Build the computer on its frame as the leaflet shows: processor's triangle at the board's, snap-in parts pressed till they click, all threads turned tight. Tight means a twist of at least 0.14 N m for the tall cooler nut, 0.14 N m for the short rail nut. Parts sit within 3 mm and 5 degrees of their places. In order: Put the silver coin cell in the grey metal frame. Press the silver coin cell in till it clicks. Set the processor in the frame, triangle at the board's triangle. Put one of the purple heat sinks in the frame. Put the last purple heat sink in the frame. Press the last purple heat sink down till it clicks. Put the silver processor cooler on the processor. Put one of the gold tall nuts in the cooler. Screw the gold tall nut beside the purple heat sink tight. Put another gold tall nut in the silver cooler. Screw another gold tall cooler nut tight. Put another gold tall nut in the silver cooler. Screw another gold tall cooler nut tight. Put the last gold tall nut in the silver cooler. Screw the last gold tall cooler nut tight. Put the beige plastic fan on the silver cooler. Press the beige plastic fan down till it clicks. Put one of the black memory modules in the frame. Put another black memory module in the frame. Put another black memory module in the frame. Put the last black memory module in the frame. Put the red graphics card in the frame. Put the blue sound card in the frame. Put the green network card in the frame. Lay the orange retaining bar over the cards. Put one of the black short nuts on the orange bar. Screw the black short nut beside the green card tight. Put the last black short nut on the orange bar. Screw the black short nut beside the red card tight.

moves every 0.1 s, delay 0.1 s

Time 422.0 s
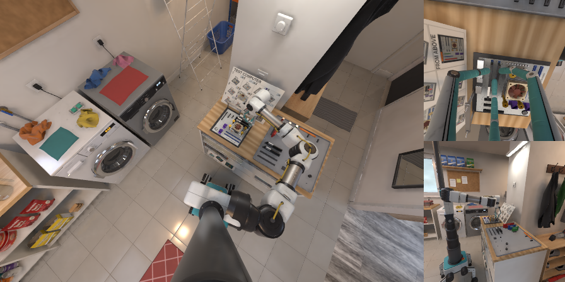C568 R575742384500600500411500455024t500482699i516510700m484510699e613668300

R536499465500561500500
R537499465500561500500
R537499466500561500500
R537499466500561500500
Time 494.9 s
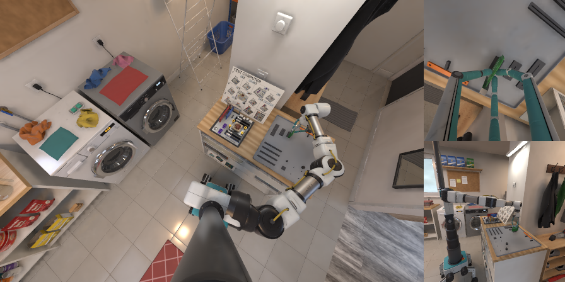C568 R659749369500600501417499556009t500487700i507505700m490506699e630662281

Rt500514495i484489491m517490493
Rt500522491i474483485m526484487
Rt500524490i472482484m526484486
hold
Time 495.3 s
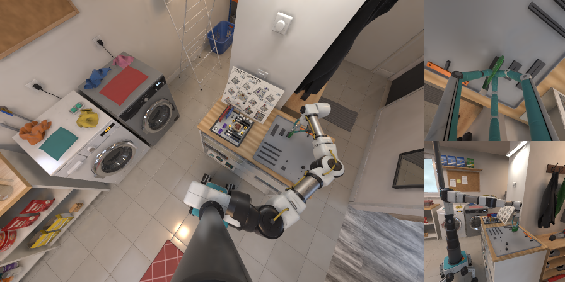C568 R659750369500600501417499556002t500489698i503504699m495504698e630662281

Ri473481484m526484486
Ri473482484
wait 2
R498485498
R496471499e501486501
R484459504500501499500
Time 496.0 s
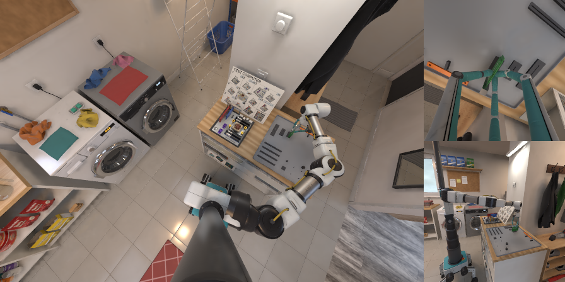C568 R658749369500600501417499556002t500490698i503504699m495504698e630662281

R467456509
R448463516
R435471520
R427478523e487491521
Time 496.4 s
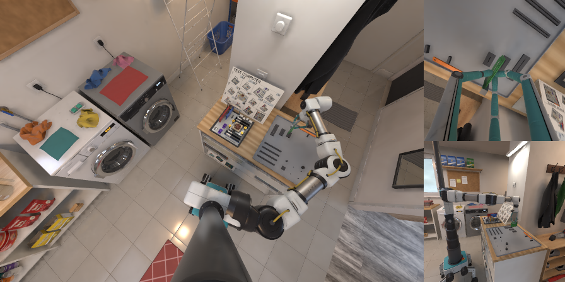C568 R650736372501600501418500557001t500490698i503504699m495504698e630656281

R425481524500500499500e484491524
R424482524e481491526
R425483524e478494528
R425483523e475494530
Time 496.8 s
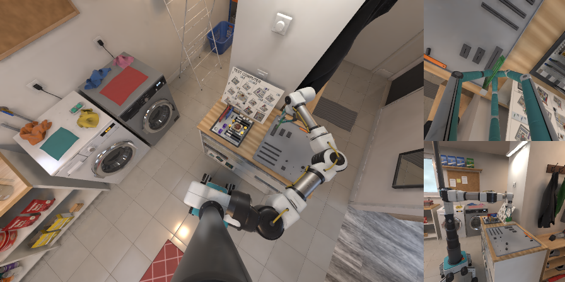C568 R625729381502600501417501557001t500490698i503504699m495504698e626653288

R426483523500500500500e471493533
R425483524
R425483523500500499500
R425484523
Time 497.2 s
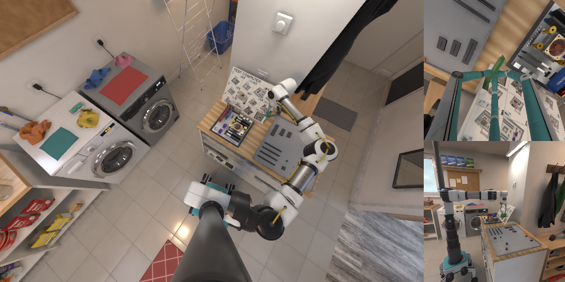C568 R599723390502600501418501556001t500490698i503504699m495504698e616650299

R425483524e455492534
R425483524t500522492i472481483e450490534
R425484524500500499500
R425490523
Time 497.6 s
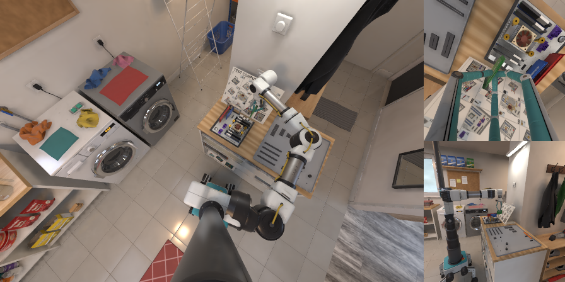C568 R574718398503600500418502557001t500490698i502504699m495504698e601647311

R428500522
R442523518
R460544512
R480555506e479528507
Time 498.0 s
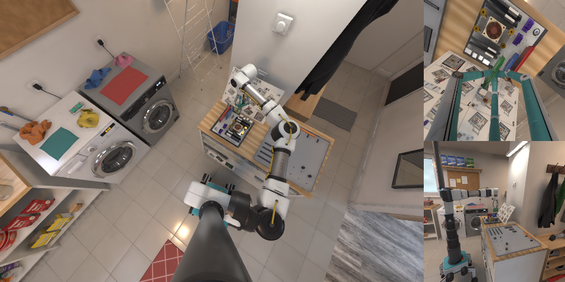C568 R550719407504600500418503557001t500490698i502504699m495504698e582648321

R492553502
R498543500
R499532499
R499519499
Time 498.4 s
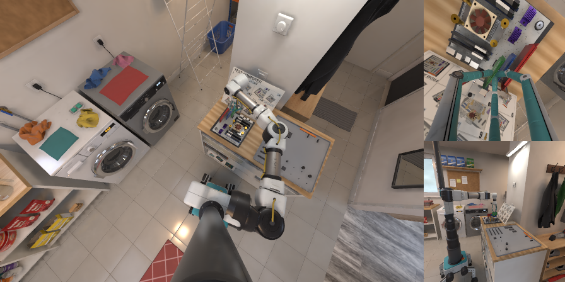C568 R546737408504600500418503557001t500490698i502504699m495504698e577657322

hold
hold
hold
hold
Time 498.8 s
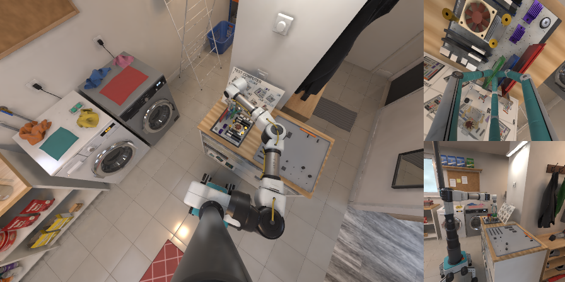C568 R546742408504600500418503557001t500490698i502504699m495504698e576660322

R500500501500499500500
R502501502500498501500
R502502503501497502500
R501503502
R500503501
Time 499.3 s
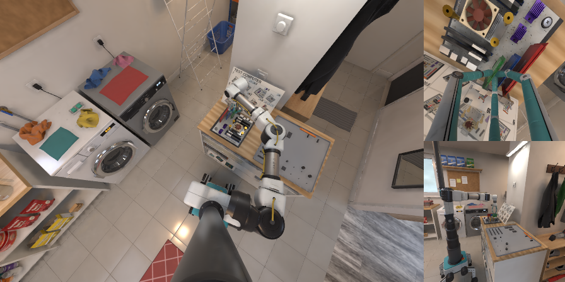C568 R546743409503600501416502555001t500490698i502504699m495504698e576661322

R499503499
R498503499
R498504499
R499504499t500521492i473482484
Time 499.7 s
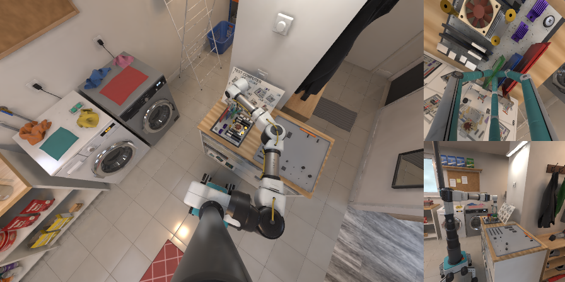C568 R546744410502600501416501554001t500490698i502504699m495504698e576662322

R499504499
hold
hold
hold
R499505499
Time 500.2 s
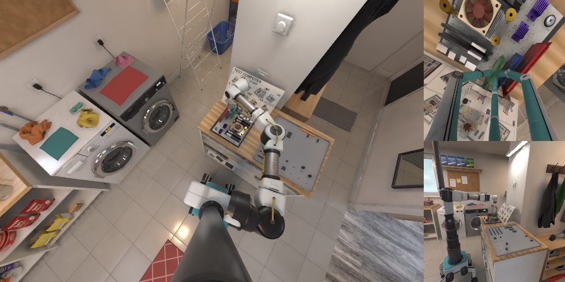C568 R546745410502600501416501554001t500490698i502504699m495504698e576662323

R499507499
R499508499
R499510499
R499511499
R499512499499500500500
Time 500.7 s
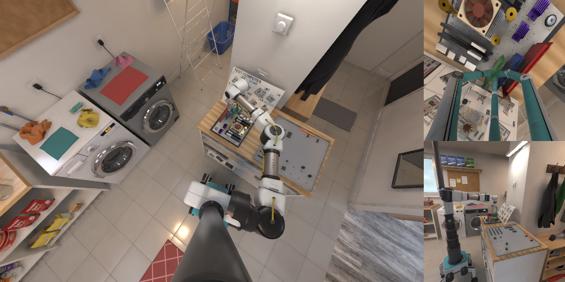C568 R547746411502600502416501554001t500490698i502504698m495504697e576663323

R499513499
R499512499
Rt500522490
Rt500522491
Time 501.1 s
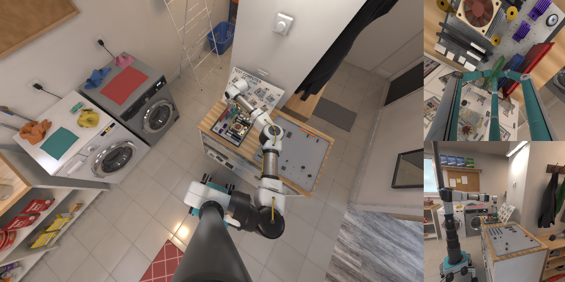C568 R547747411502600501416501554001t500490698i502504698m495504697e575664324

hold
hold
R499504499t500515495i481487490m518488491
R499498499t500504499i494496498m506496498
R499497499t500499500i501500500m499500500
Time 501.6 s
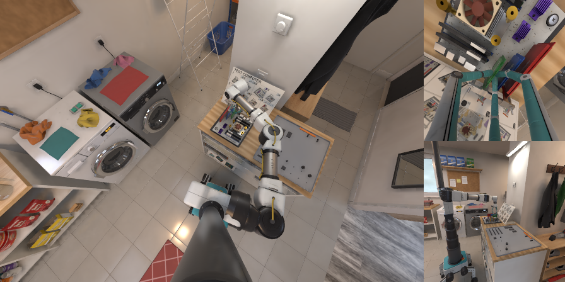C568 R547747411502600501416501554001t500491697i502505698m495504697e574664324

Rt500499500i501500500m499500500
Rm499500500
hold
hold
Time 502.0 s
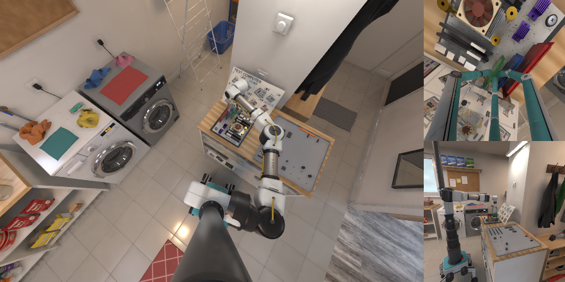C568 R546746410502600501416501554006t500488698i504506699m493506698e575663322

R499485498i500499499
R501472496e508484499
R514464488t500501499e527479493
R530468478t500500499i501500500m499500500e545481485
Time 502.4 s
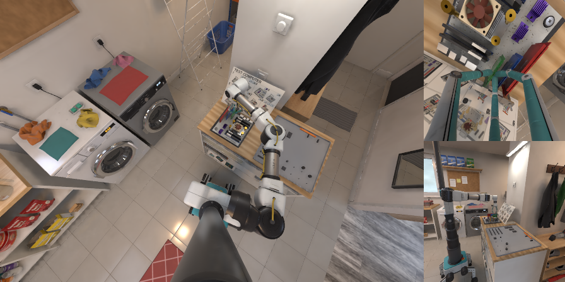C568 R547742409502600501416501554006t500488698i504506698m493506698e577661322

R548478467t500498501i506502500m497501500e561487476
R558487461t500498502i507502501m497501501e565493470
R561495457m497501501e565497463
R560498458t500499501e558499462
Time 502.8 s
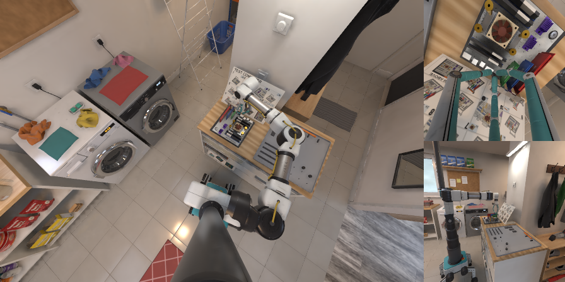C568 R561734400502600501416501554011t500487698i509507699m490506698e596655314

R553499462
R545499468i501500500
R535499475
R526499481
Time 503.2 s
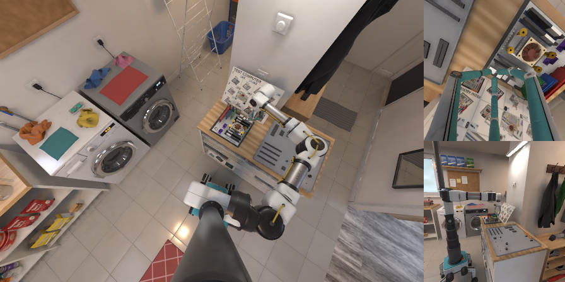C568 R580733387502600501416501554014t500486699i512507699m489507699e614655301

R515499489
hold
hold
R498499499
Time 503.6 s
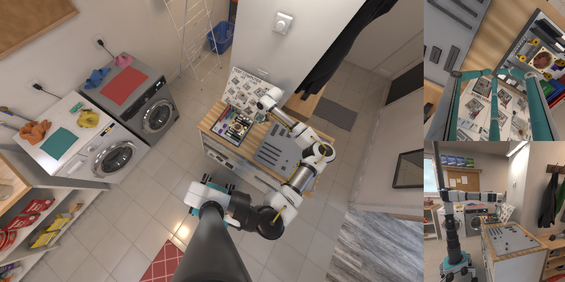C568 R587733382502600501416501554015t500486699i512507699m489507699e619655296

hold
B500500501
B500499507
B499498520
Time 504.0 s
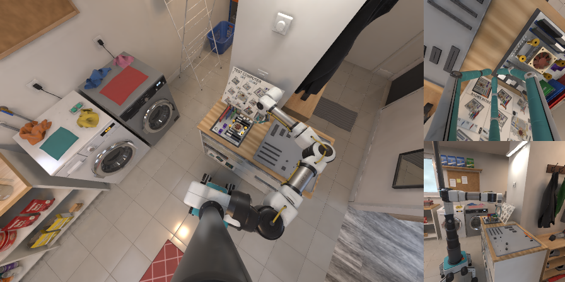C568 R587733382502600501416501554015t500486699i512507699m489507699e619655296

B499496534
B499494547
B499493558
B498492566
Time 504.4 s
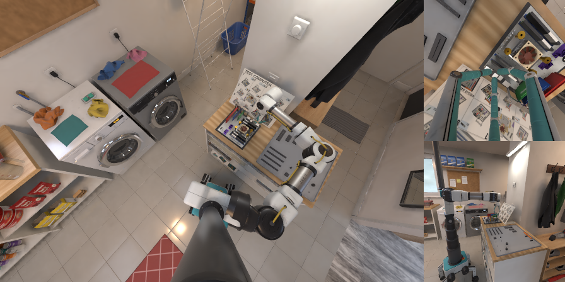C568 R587733382502600501416501554015t500486699i512507699m489507699e621655293

B498492572
B498492575
B498492574
B498492570
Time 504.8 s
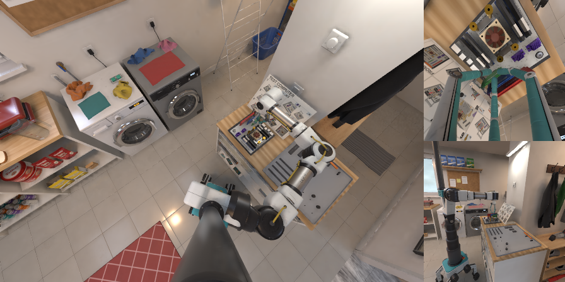C568 R587733382502600501416501554015t500486699i512507699m489507699e620655293

B499492564
B499493555
B499495543
B499497530
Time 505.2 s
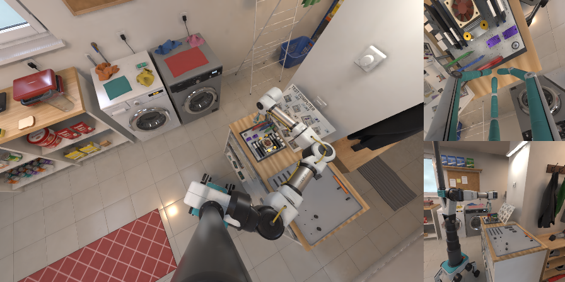C568 R587734382502600500416501554015t500486699i512507699m489507699e620655294

B499498515
hold
hold
hold
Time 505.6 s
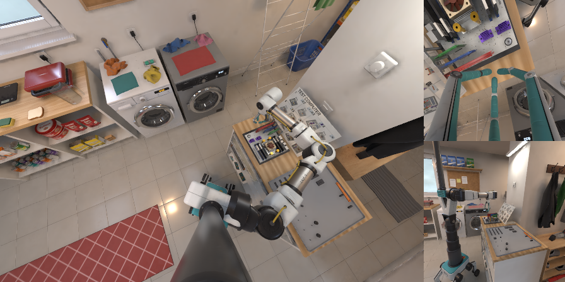C568 R587733382502600501416501554015t500486699i512507699m489507699e619655296

hold
hold
Rt500494502i505502502m494503502
Rt500473506i523513506m476514506
Rt500448505i548527505m452528505
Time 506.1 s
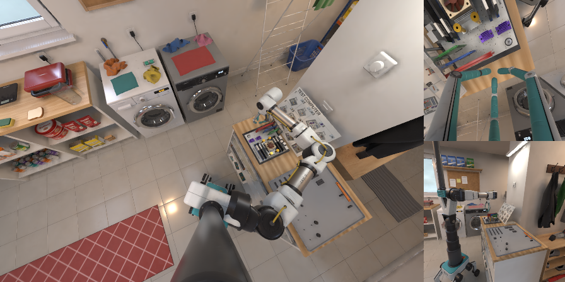C568 R587733382502600501416501554024t500481701i516509701m484509701e620655296

Rt500440499i558534498m442533498
Rt500450494i544526494m456525494
hold
hold
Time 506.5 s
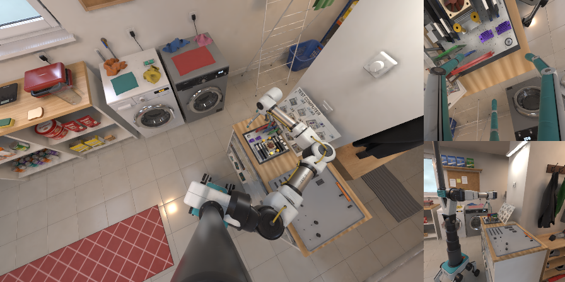C568 R587733382502600501416501554171t500408701i580546701m420546701e619655296

hold
R500499498t500501500
R509499491t500506500i495497500m505497500
R521500482t500511500i490494500m510495500
R535501471501500501500t500511499i491495499m509495499
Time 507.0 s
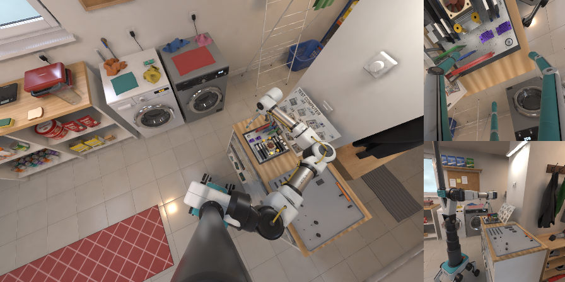C568 R588734381502600501416501554174t500407700i581547700m419547700e620655295

R545502462501499502500t500511499i492495499m509495499
R553503456t500512500i491494500m509494500e535502448
R557503452500499502500t500513500i490494500m511494500e533499445
R559503451500499502500t500513500i490494500m511494500e530499442
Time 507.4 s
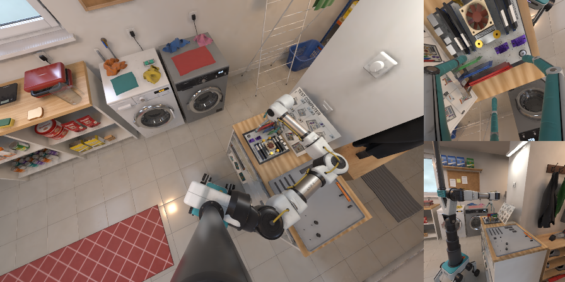C568 R602735369500600502415499553142t500423699i568539700m433539699e631656281

R559503450t500512500i490494500m510494500e526502441
R560503450501499502500t500513500i490494500m511494500e522502442
R560503450t500513500i490494500m511494500e518500443
R560504450501499502500t500511500i490494500m510494500e514500445
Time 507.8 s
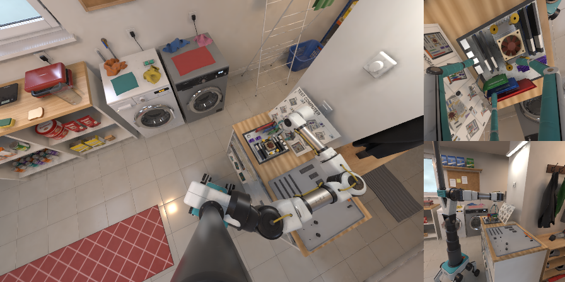C568 R623736352498600503415497553109t500441699i554531700m447531699e640656260

R560503450t500505500i491495500m504497500e510501448
R560503450t500502500i496498500m504497500e508499450
R560503450500500501500t500504500i497498500m504497500e505498455
R559504450500500502500t500510499i489494499m513493499
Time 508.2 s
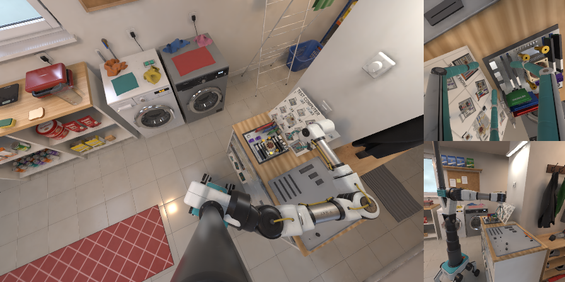C568 R644739335496600504415494552087t500451699i543525700m456525699e644656241

R560502451501499502500t500499500i499500500m501500500
R560503450501499502500m496502500
R560503450
R560503450501499501500
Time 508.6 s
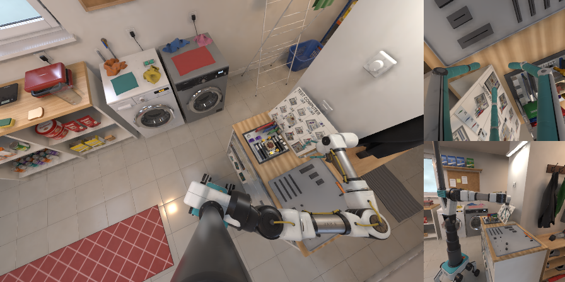C568 R665739318493600505414491551080t500453699i540523700m460523699e644655226

R560503451501499501500
R560503450
R559503451500499501500
R559503451500499501500e500500504
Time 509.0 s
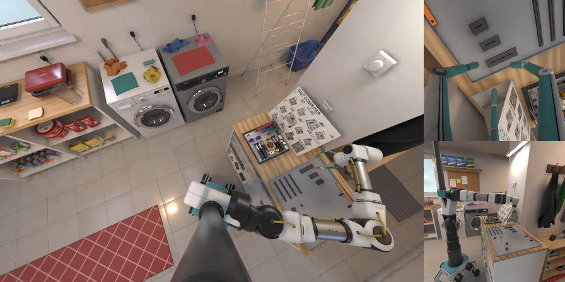C568 R686741301490599506414489550084t500452699i542524700m458524699e644655219

R556505453501499502500e500501512
R548510459e501503518
R538516467
R523521480
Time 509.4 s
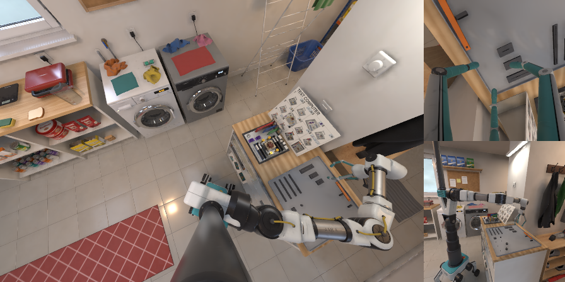C568 R706744284488599507414486549084t500452699i542524700m458524699e644656221

R510522490
R501515497
hold
R497500499
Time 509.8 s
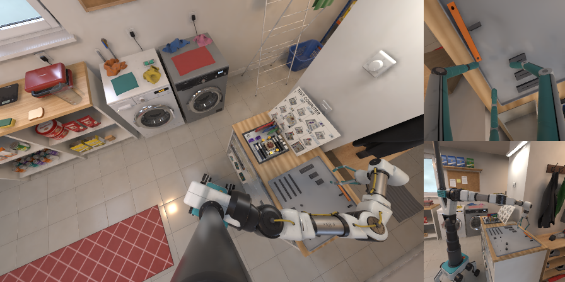C568 R712751279488599507414486549084t500452699i542524700m458524699e643658225

hold
hold
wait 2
R497498500
R496497501
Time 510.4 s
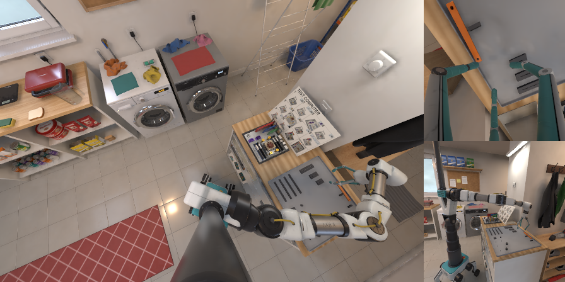C568 R712752279488599507414486549084t500452699i542524700m458524699e644658225

hold
hold
hold
R498503498
R498508496
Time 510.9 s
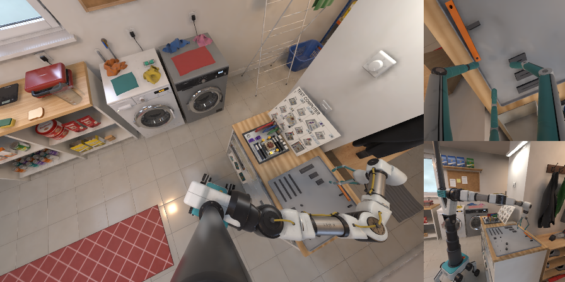C568 R712751280488599507414486549084t500452699i542524700m458524699e644658225

R498513494
R498515494
R498514496
R498511498
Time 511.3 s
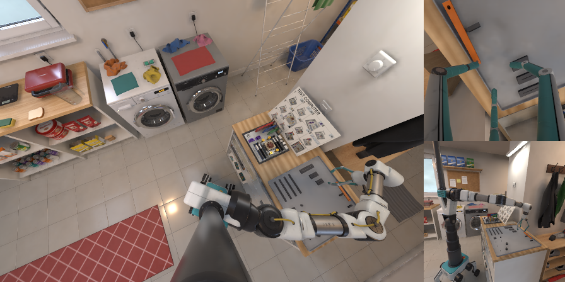C568 R712756278488599507414486549084t500452699i542524700m458524699e644659225

hold
hold
hold
R498499499
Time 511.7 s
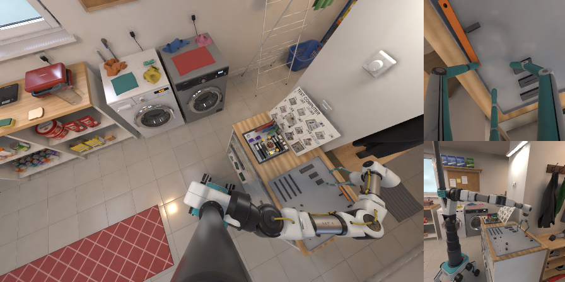C568 R712759278488599507414486549084t500452699i542524700m458524699e644660226

hold
hold
Rt500499501
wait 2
R497500499
R496499500
R495499501
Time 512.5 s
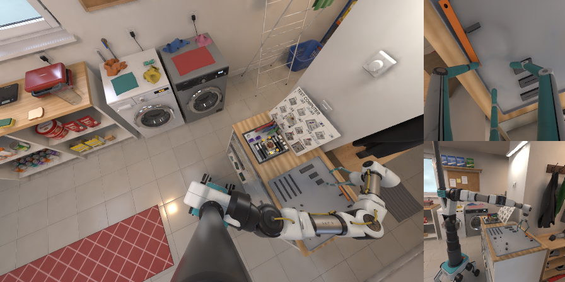C568 R713759278489599507414487549083t500452700i542524700m458524699e644660226

R493499502t500499500
R492499503
R491499504
R490499505
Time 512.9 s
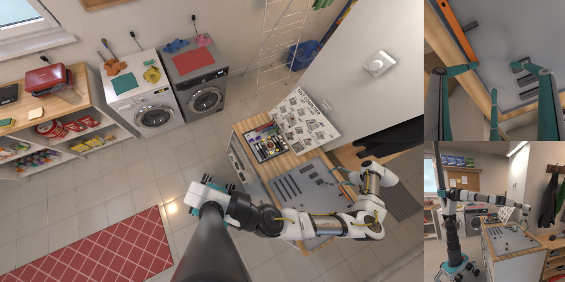C568 R711759279489599507414487549084t500450700i542524700m458524699e644660225

R489498505t500501500
R488499506
R488499506
R488499506t500501499
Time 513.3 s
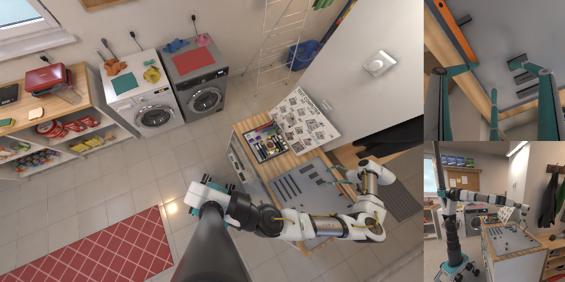C568 R708759281489599507414487549084t500450700i542524700m458524699e644660223

R488499506t500502499
R488499506
R487499506t500502500
R487499505
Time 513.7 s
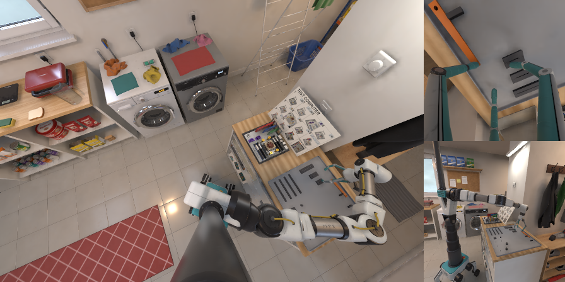C568 R705759283489599507414487549084t500451699i542524700m458524699e643660222

R487499505
R488499505t500502501
R488499505
R487499505
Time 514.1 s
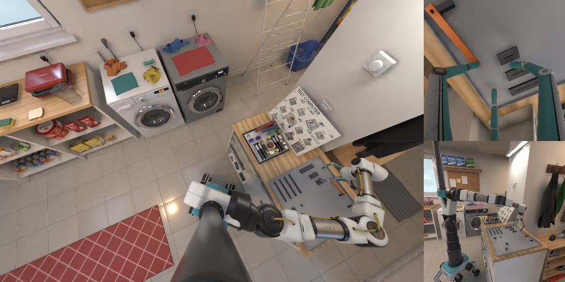C568 R701759286489599507414487548084t500452699i542524700m458524699e643659220

R487499505
R487500505
R487500505
R487500505
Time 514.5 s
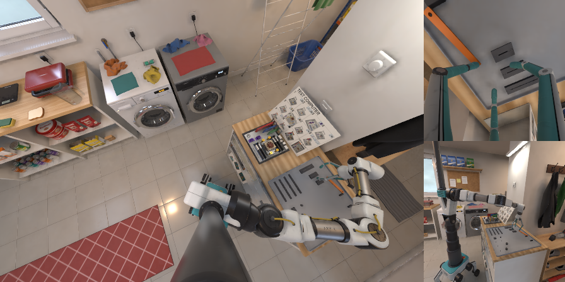C568 R697759288489599507414487549083t500452700i542524700m458524699e643659219

R487500505
R487500504
R487499504t500501500
R487499504
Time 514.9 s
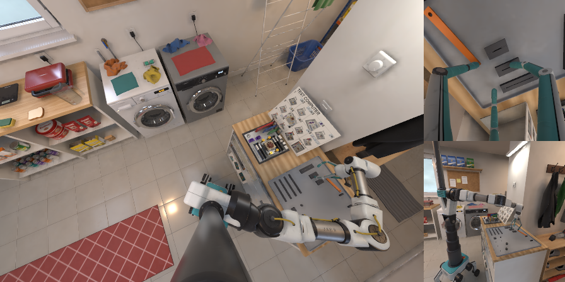C568 R694759289489599507414487549083t500452700i542524700m458524699e643659218

R489499503
R491499503
hold
hold
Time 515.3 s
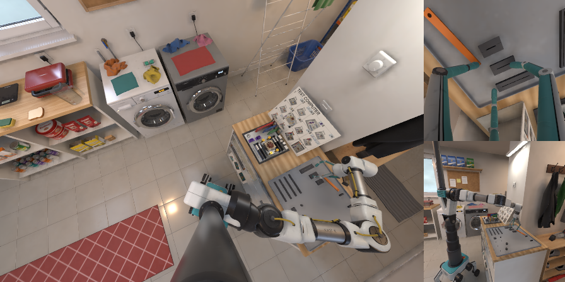C568 R691759291489599506414487549083t500452700i542524700m458524699e643658217

hold
Rt500500499
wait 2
R499493498t500499501
R502488496t500503501i498498500m503499500
R509486491500498499500t500509492i493496493m507496493
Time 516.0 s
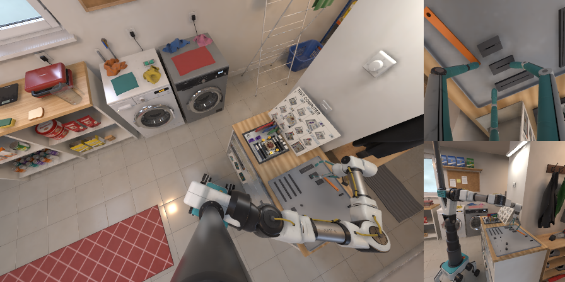C568 R690759291488599507414487549083t500452699i542524700m458524699e643658216

R516489485499497497500t500512481i490494482m511494482
R522493480498495495500t500512472i490494474m510494473
R526496477497495495500t500511479i490494477m509495478
R527498476497494494500t500506494i496498495m503498496
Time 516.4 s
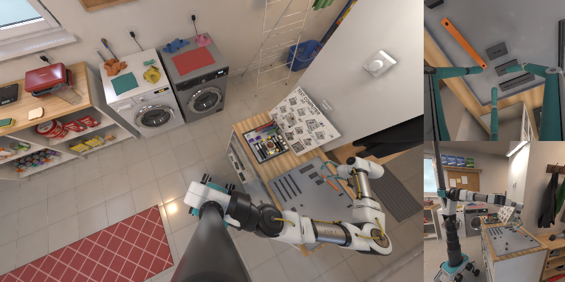C568 R695755286491599506412489546054t500467678i529517680m472516679e643658215

R526499477497494495500t500503498i496498498m504498498
R523498480498495495500t500499498i501501497m500500497
R520498482498496496500t500500497i500500495m501500495
R515498486499497496500t500503499i500500498m501500498
